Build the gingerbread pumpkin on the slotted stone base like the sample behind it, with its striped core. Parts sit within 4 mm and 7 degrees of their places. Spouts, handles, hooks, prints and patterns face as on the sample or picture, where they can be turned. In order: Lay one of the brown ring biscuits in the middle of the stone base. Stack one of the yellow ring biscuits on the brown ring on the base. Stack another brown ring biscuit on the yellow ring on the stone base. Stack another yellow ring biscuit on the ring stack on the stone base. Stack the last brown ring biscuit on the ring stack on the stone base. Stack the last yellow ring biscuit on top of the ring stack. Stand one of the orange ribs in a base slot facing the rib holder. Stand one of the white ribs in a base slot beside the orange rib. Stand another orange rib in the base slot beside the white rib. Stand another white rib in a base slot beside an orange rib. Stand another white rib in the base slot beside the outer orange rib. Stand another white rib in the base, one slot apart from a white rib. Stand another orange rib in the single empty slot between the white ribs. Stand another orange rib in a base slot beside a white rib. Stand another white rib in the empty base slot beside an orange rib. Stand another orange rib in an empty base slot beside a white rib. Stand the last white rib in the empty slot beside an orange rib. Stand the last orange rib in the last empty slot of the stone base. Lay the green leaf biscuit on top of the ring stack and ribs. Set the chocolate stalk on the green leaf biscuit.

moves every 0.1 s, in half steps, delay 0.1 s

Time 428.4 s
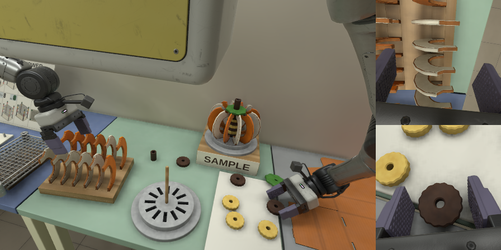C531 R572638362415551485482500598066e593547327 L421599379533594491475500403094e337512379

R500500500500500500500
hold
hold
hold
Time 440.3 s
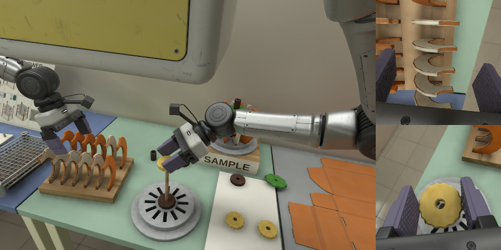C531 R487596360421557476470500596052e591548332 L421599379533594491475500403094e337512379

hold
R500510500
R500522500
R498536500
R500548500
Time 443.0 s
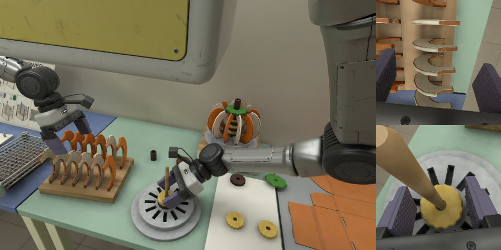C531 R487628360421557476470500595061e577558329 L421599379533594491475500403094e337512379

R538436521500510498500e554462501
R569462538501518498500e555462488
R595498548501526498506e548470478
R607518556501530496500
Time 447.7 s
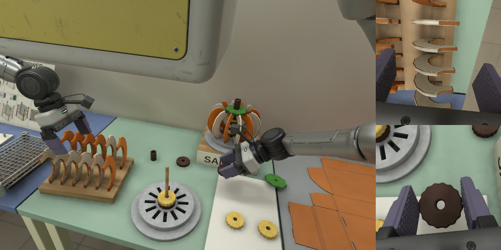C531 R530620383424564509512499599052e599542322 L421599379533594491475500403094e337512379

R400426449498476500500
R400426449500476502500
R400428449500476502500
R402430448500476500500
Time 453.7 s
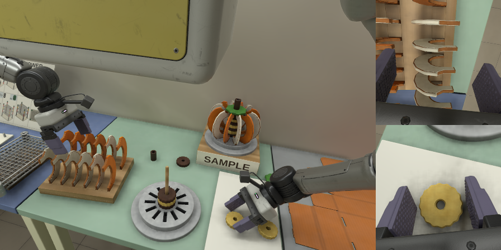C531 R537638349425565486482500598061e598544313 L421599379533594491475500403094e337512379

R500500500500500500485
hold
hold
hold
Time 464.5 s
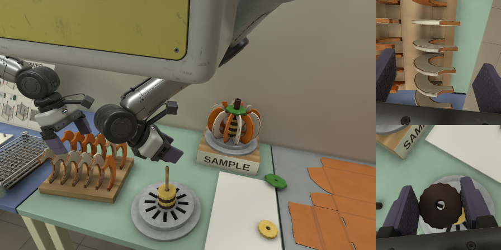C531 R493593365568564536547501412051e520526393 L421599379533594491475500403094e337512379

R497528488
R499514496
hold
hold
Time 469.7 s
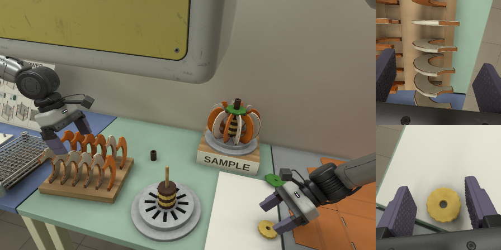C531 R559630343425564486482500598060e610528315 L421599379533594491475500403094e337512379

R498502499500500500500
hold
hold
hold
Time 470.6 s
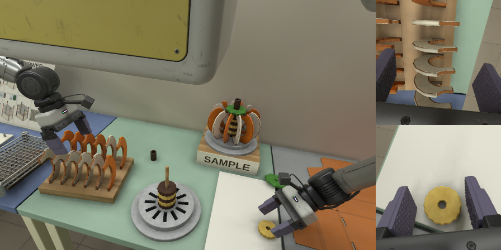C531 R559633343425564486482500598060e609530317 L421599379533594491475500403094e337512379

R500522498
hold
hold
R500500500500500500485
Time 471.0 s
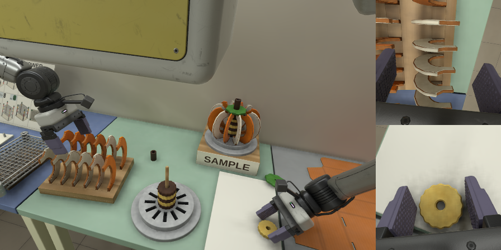C531 R559638343425564486482500598060e606534317 L421599379533594491475500403094e337512379

hold
hold
hold
hold
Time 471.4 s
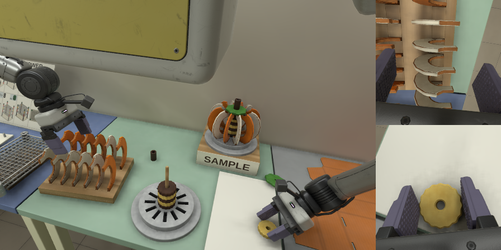C531 R559638343425564486482500598051e606534317 L421599379533594491475500403094e337512379

hold
R500500500500500500493
R502500500500500500504
hold
R500500500
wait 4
R498480500
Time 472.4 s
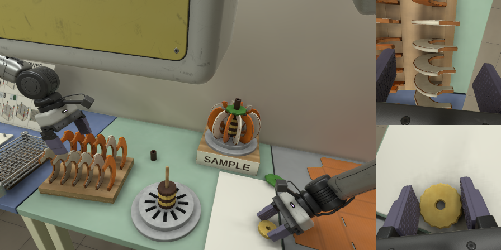C531 R559638343425564486482500598051e606534317 L421599379533594491475500403094e337512379

R490460502
R467442508
R434436517500502500500
R409434523
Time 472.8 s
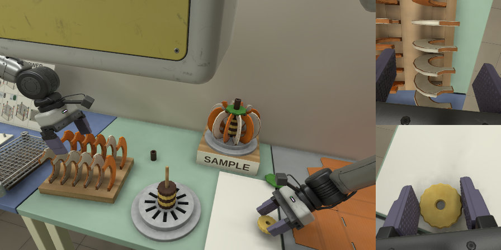C531 R554630344425565486482500598051e610528317 L421599379533594491475500403094e337512379

R401434525e510480531
R397436526500502502500e504486542
R395436526500504502500
R395436525
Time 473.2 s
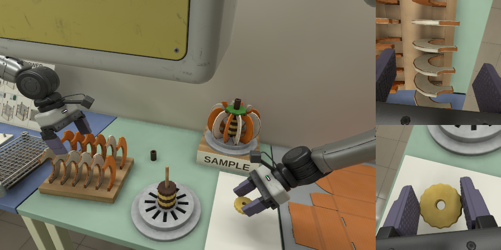C531 R537618348425565487483500599051e612525322 L421599379533594491475500403094e337512379

R397436524500502500500
R397436524500502500500
R397436524498504500500
R397436524
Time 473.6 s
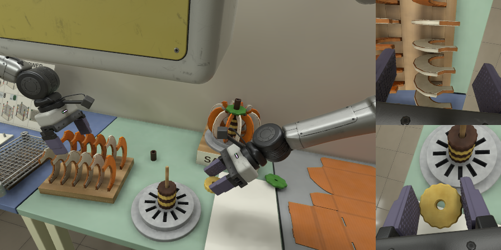C531 R515605353425565489485499599051e610524335 L421599379533594491475500403094e337512379

R397440524
R401454523500504500500
R411476523
R440506515
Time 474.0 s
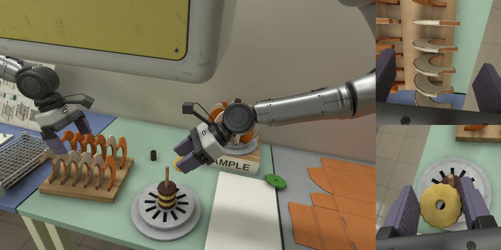C531 R494593358424564490487500599051e602531345 L421599379533594491475500403094e337512379

R471526507
R496524501
R502512500
hold
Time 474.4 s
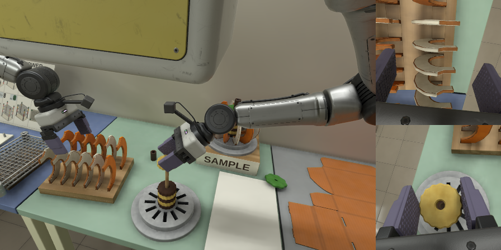C531 R486596360424564491488500599051e596537347 L421599379533594491475500403094e337512379

hold
R500508500
R500522500
R500544500e486508512
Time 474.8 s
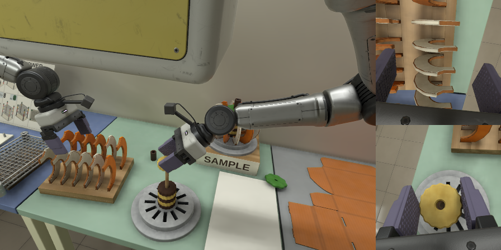C531 R486597360424564491488500599051e596537347 L421599379533594491475500403094e337512379

R500564500
R500574500
R500572498
R502554500
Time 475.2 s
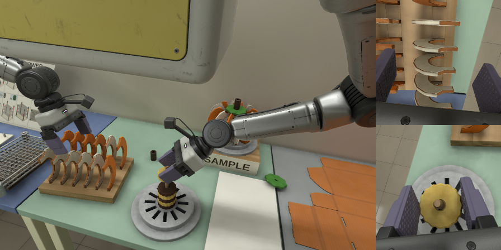C531 R486608360424564490488500599051e592540349 L421599379533594491475500403094e337512379

R502534501
hold
R500504500
hold
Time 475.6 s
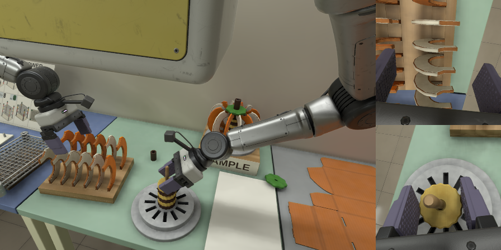C531 R486616360424564491488500599051e589542351 L421599379533594491475500403094e337512379

hold
R500500500500500500510
R500500500500500500509
hold
hold
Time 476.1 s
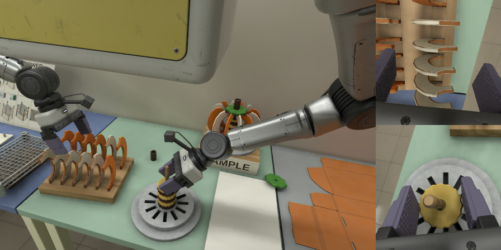C531 R486616360424564491488500599061e589542351 L421599379533594491475500403094e337512379

hold
hold
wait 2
R500480500e508492500 L508502500501514504460
R504454499500498498500e518482499 L516504500502532508460
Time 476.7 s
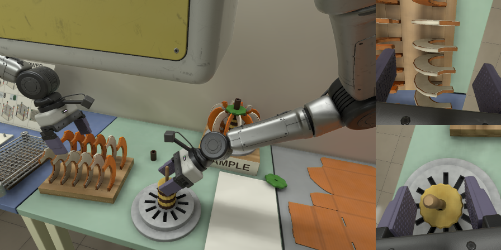C531 R486615360424564491488500599060e589542351 L421599378532594490472500404094e338512379

R517424496500484494500 L532506502505554511460e537534542
R534412487502466485500 L540508502510572514500
R555430480508442475500 L547508505515584517460
R576462473513422468534 L550508504517590516460
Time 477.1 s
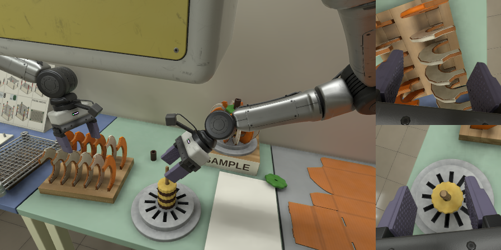C531 R491601359431570480473500596060e594535354 L428601379520597485437501422074e344518386

R586488472518412466500 L551508506518592514460
R591498475523408469500e489440565 L549508508519590510460
R591504475529408474500e493454545 L549508506520588507500
R590506479533408477500e508482506 L545510507519580503500
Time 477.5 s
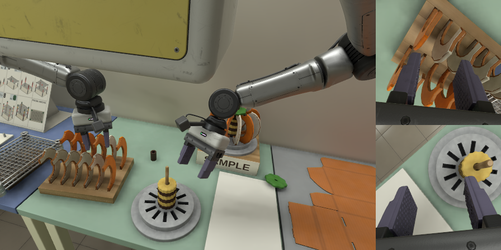C531 R508598353468586461423500563064e595521367 L438602380503600491403500475038e359528397

R588506482537408482500e522502474 L534518506515558500500
R584504483536410489500e534504454 L519526501508532500500
R583504485538410496500e548502430 L506520500
R583502485540410502500e561502398 L502508500500504500500
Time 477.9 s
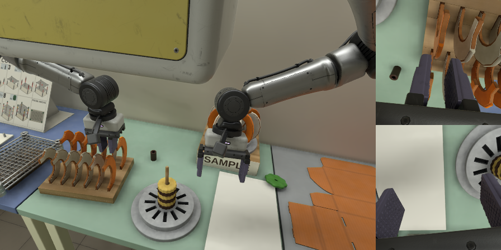C531 R525599350498597475400499505094e599519364 L444606381500600500401500511020e370533403

R579502484539410509500e571492373
R577502485538412513500e570472363
R575502485534412520500e567450355
R572500484531412525500e557432358
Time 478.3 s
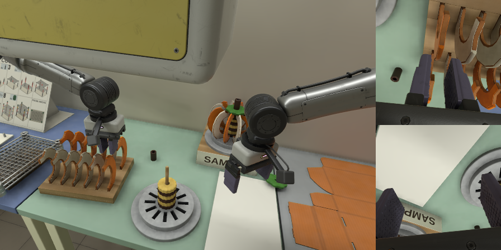C531 R541599347498600502416499445094e612516340 L444607381500600500401500512020e370533403

R568498483526414529500e544420382
R564498484522418530500e530420414
R548498488515436525500e517442444
R533498492509456518500e509464469
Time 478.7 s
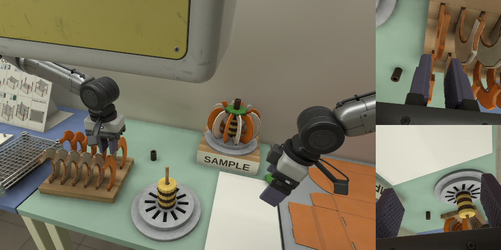C531 R555599344474596511461500408094e622501317 L444607381500600500401500512020e370533403

R513500495504478509500e503486487
Re501496496
hold
hold
L502516500
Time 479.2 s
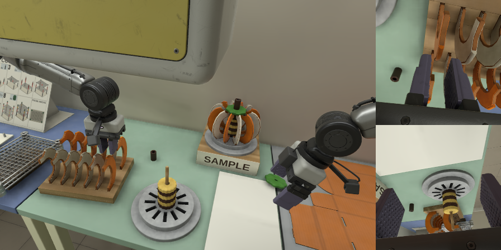C531 R558599343467594509474500403094e623497312 L444607381500600500401500512020e370533403

L502532500
L500548500
L500552500
L500548500
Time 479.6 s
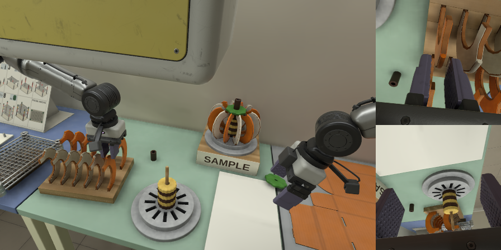C531 R558599343467594509474500403094e623497312 L444614381500600500401500512020e372536401

L500538500
L500522500
hold
L500500500
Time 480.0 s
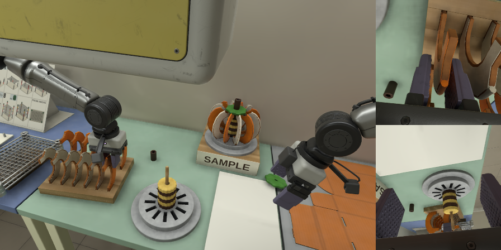C531 R558599343467594509474500403094e623497312 L444620381500600500401500512020e373538400

L500498502500500500480
hold
L500500500
hold
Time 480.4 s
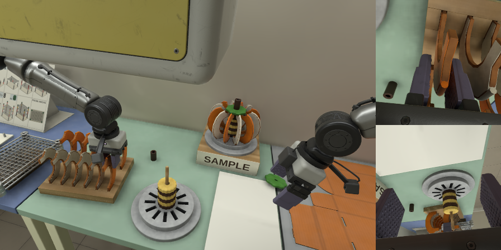C531 R558599343467594509474500403094e623497312 L444620381500600500401500512018e373538400

hold
hold
hold
hold
L500476500
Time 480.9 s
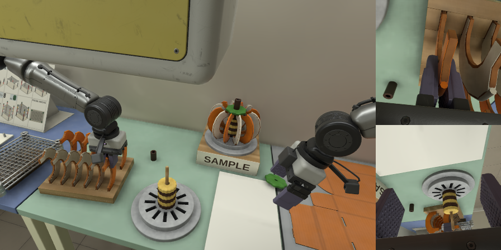C531 R558599343467594509474500403094e623497312 L444620381500600500401500512006e373538400

L501450498500498500500
L507426494500484500500e490480511
L519420485500464500500
L534448473500436500500
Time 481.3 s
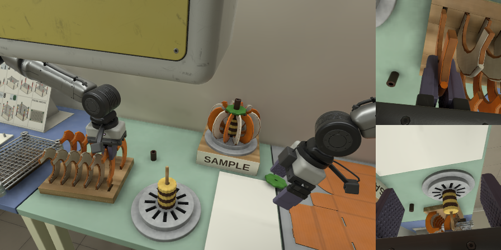C531 R558599343467594509474500403094e623497312 L445609380500600500400500505006e372535402

L548488461500410500500
L555512455500398500500
L555516455500396500500
L553516458500394500500
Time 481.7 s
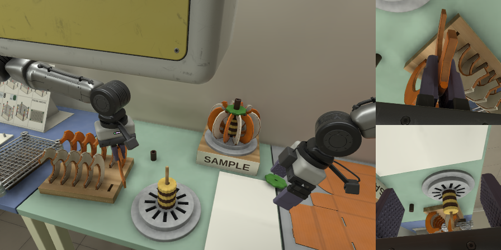C531 R558599343467594509474500403094e623497312 L455606373500600500416500446006e376544395

L553516456500394500500
L553514456500398500500
L549516459500404500500
L534524473500430500500
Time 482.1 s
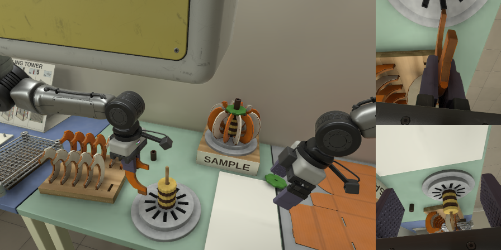C531 R558599343467594509474500403094e623497312 L465609364500600500474500404006e384558379

L519528485500460500500
L505520497
L502508500
hold
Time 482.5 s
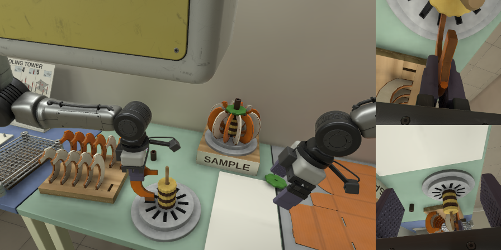C531 R558599343467594509474500403094e623497312 L469614361500600500499500400006e388563370

hold
L500506500
L500514500502498500500
L500518498
L500518498
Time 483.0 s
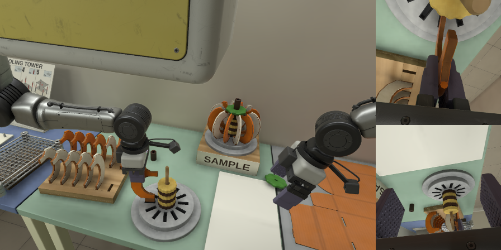C531 R558599343467594509474500403094e623497312 L469616361500600500500500400006e388563369

L500518500
L500518502
hold
hold
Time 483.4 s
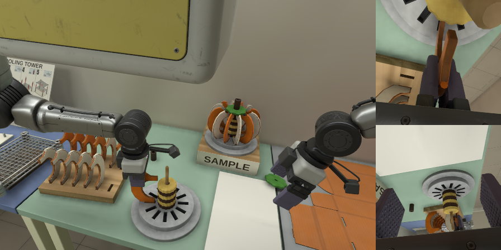C531 R558599343467594509474500403094e623497312 L469620361500600500500500400006e388563368

L500500500
hold
L500500500500500500510
L500500500500500500508
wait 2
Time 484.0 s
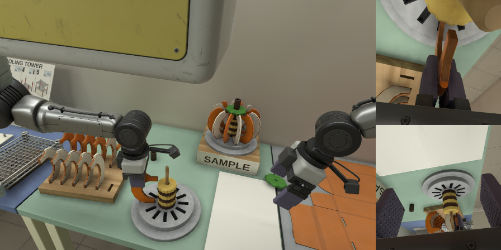C531 R558599343467594509474500403094e623497312 L469620361500600500500500400015e388563368

hold
hold
L498480500
L498456500e496494516
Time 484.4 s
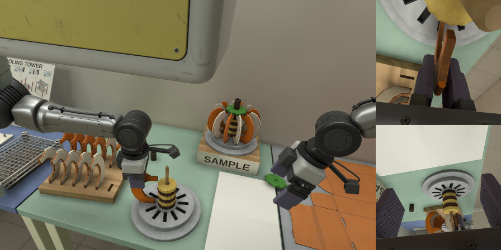C531 R558599343467594509474500403094e623497312 L469620361500600500500500400014e388564368

L500422502
L497404503500506500500
L477420514500534500500
L454452528500566500506
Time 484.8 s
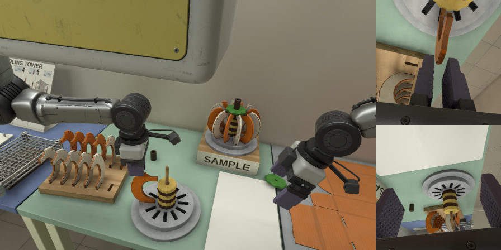C531 R558599343467594509474500403094e623497312 L469606361500600501499501400014e388562372

L436484541498586500500
L432500542499594502500
L430508542500596502500
L432510542500596500500
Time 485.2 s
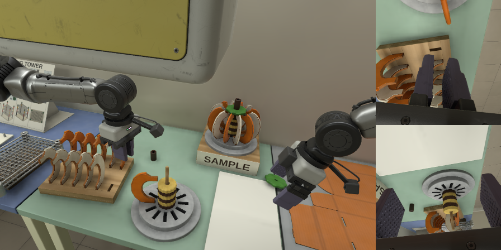C531 R558599343467594509474500403094e623497312 L458600368500600500447500415019e378552386

L430510542500596500500
L432510542500596500500
L434508541500592500500
L439510538500584500500
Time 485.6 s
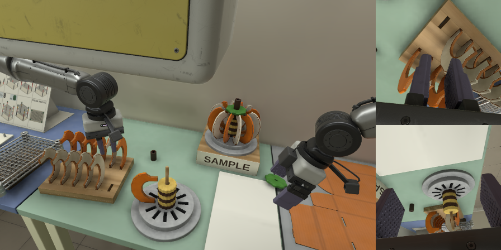C531 R558599343467594509474500403094e623497312 L444602377500600500406500467020e366537396

L459518525500558500500
L478526512500532500500
L495522503500512500500
hold
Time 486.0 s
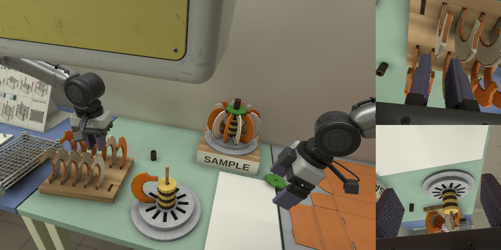C531 R558599343467594509474500403094e623497312 L435606382500600500400500510020e361528399

hold
hold
hold
hold
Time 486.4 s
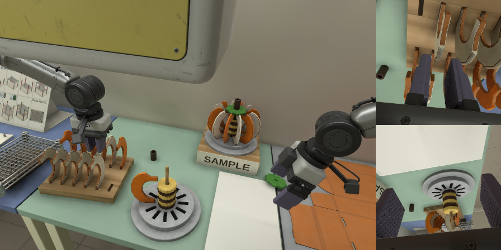C531 R558599343467594509474500403094e623497312 L435607382500600500401500511020e361528399

hold
L500514500
L500532500
L500546500500502502500
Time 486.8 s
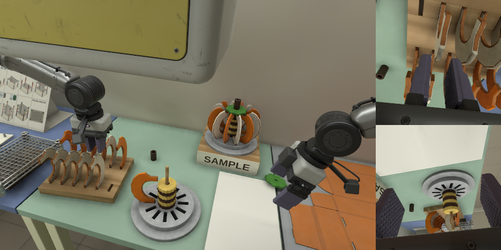C531 R558599343467594509474500403094e623497312 L435609382500600500401500511020e362530398

L500552500
L500548500
L500538498
L500522500
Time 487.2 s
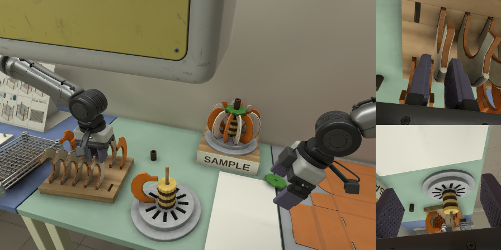C531 R558599343467594509474500403094e623497312 L435618382499600500401499512020e365534397

hold
hold
L500498500498500500480
hold
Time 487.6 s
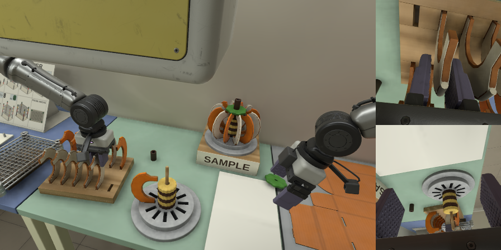C531 R558599343467594509474500403094e623497312 L435620382500600500401500512020e365534397

hold
hold
hold
hold
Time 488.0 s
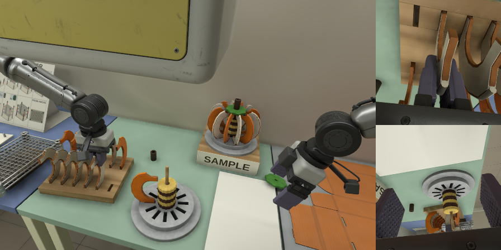C531 R558599343467594509474500403094e623497312 L435620382499600499401499512007e365534397

hold
hold
L500478500
L500450500
L505414503500496500500
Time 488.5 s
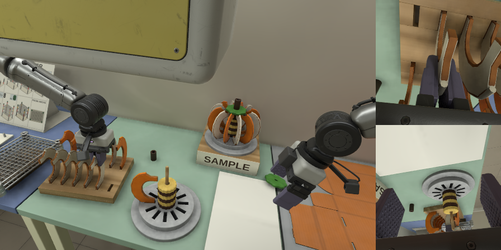C531 R558599343467594509474500403094e623497312 L435619382499600499401499512006e365533398

L517398504500486500500
L558430508500456500500
L598480506500422500500e573556510
L624518491500402500500
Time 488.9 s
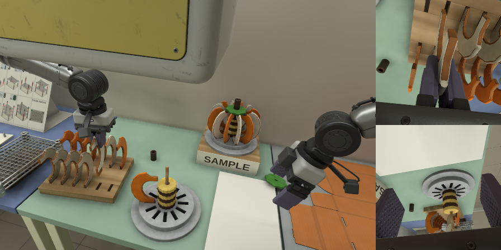C531 R557599343467594509474500403094e623497312 L442602384500600499400499491006e368534400

R502498500 L621532473500396500500
L607536450500398500500
L593536437502406500500
L563536447501436498500
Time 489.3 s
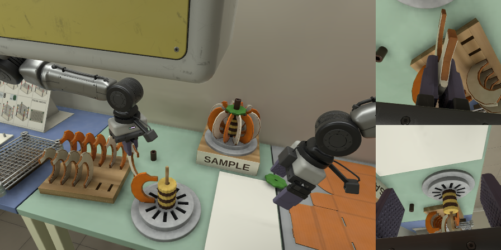C531 R558599343467594509474500403094e623497312 L463607379500600499425499434006e384549394

L531536469501464498500
L508524492
L501510498500496500500
hold
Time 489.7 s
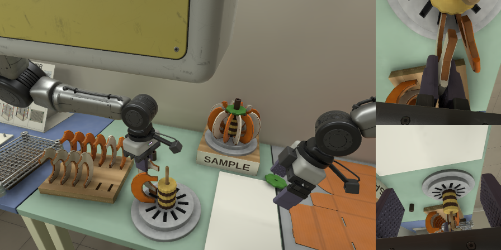C531 R558599343467594509474500403094e623497312 L472614371501600500449500414006e392558385

hold
L500506500
L500512500
L500516500
